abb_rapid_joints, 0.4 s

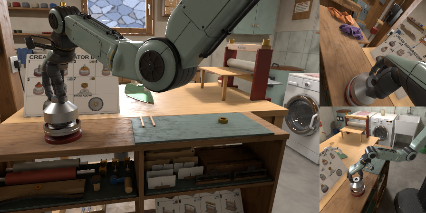R joints -19 33 79 -8 -78 10, 748 216 1011, -3 -2 -100, 99 12 -3, 40, tips 16 29 151, 31 85 149, 3 90 150, -16 98 146. Torso joints 755. Camera -19 345 1199, 77 -56 -30, -58 -81 2
MoveAbsJ [-18.6,33.5,78.7,-7.6,-77.8,10.4], vmax, fine, tool0;
g_MoveTo 39.8;
Set_thumb [16.5,28.8,151.0];
Set_index [30.8,85.4,149.4];
Set_middle [3.0,90.2,150.2];
Set_ring [-15.9,97.9,145.5];
Set_torso [755.0];

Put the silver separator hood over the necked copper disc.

MoveAbsJ [-18.7,32.6,76.6,-7.8,-74.8,10.9], vmax, fine, tool0;
g_MoveTo 25.0;
Set_thumb [17.7,49.9,146.5];
Set_index [29.5,77.9,148.2];
Set_middle [4.3,78.5,146.7];
Set_ring [-15.9,97.6,145.5];
